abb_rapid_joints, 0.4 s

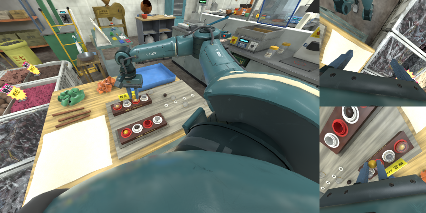R joints 100 53 -108 98 -85 80 -86, 478 -279 129, 0 -1 -100, 77 64 0, 23. L joints -25 128 35 128 120 -73 53, 337 246 245, 0 0 -100, 0 100 0, 110. Torso joints 382. Base. Head -47 47. Camera 83 -58 510, 46 -50 -73, -73 -68 0
T_ROB_R: MoveAbsJ [100.2,53.3,-107.5,97.8,-85.3,80.3,-86.3], vmax, fine, tool0;
T_ROB_R: g_MoveTo 22.9;
T_ROB_L: MoveAbsJ [-24.6,128.0,34.6,128.2,120.2,-72.8,52.9], vmax, fine, tool0;
T_ROB_L: g_MoveTo 110.0;
Set_torso [382.4];
Set_base [0.0,0.0,0.0];
Set_head [-47.1,47.0];

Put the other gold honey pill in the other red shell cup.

T_ROB_R: MoveAbsJ [101.0,61.6,-110.4,120.9,-90.7,78.5,-71.1], vmax, fine, tool0;
T_ROB_R: g_MoveTo 21.7;
T_ROB_L: MoveAbsJ [-24.7,128.1,34.6,128.2,120.0,-72.7,53.0], vmax, fine, tool0;
